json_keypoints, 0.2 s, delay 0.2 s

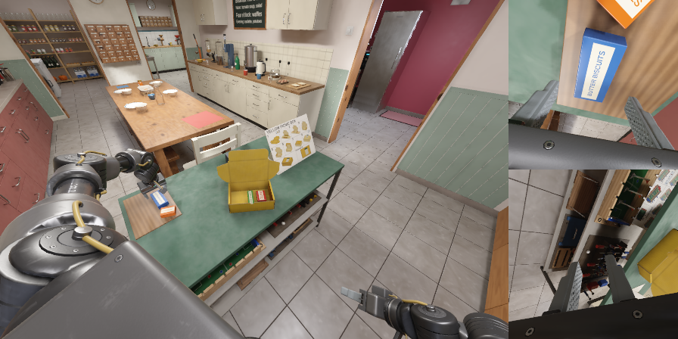R 426 -118 121, 24 60 -76, -36 79 50, 31. L 384 817 90, 9 36 -93, -97 25 0, 83. Base. Head 32 40. Camera 123 45 767, 65 41 -64, 53 -85 0
{"right": {"points": [397.1, -189.7, 212.7, 435.5, -137.9, 108.3, 417.0, -98.2, 133.5]}, "left": {"points": [373.3, 774.0, 201.2, 334.5, 830.3, 89.9, 434.3, 804.1, 89.7]}, "base": [0.0, 0.0, 0.000], "head": [0.557, 0.692]}

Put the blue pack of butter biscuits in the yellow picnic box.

{"right": {"points": [397.1, -189.5, 212.7, 435.5, -137.7, 108.4, 417.1, -98.0, 133.6]}, "left": {"points": [375.6, 782.4, 164.4, 336.5, 838.4, 53.1, 436.5, 813.1, 53.0]}, "base": [-0.1, 0.0, 0.000], "head": [0.554, 0.694]}
